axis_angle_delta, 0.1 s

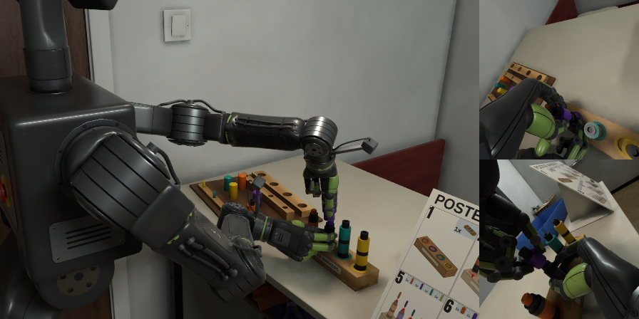R 591 -39 821, 96 -7 -27, -8 -100 0, 17, tips 15 31 124, 24 63 125, 6 63 125, -10 42 56, -22 41 51. L 597 -34 884, 1 -15 -99, -68 -72 10, 17, tips 15 -30 124, 24 -62 126, 6 -63 125, -11 -43 56, -22 -42 51. Base. Camera -164 -784 1405, 53 77 -36, 83 -56 2

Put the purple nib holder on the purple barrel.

right position: 0.0 0.0 0.0; gripper: 0.3; thumb: 0.3 2.9 -1.2; index: -0.2 -1.4 -0.5; middle: -0.1 -1.4 -0.6; ring: -0.1 0.2 -0.1; little: 0.0 0.0 0.0
left position: 0.0 -0.2 -0.5; rotation: 1.00 -0.01 0.03 0.8; gripper: 0.2; thumb: 0.2 -1.8 -0.6; index: -0.2 1.1 -0.4; middle: 0.0 0.6 -0.2; ring: 0.0 0.0 0.0; little: 0.1 0.1 0.0
base: 0.0 0.0 0.0
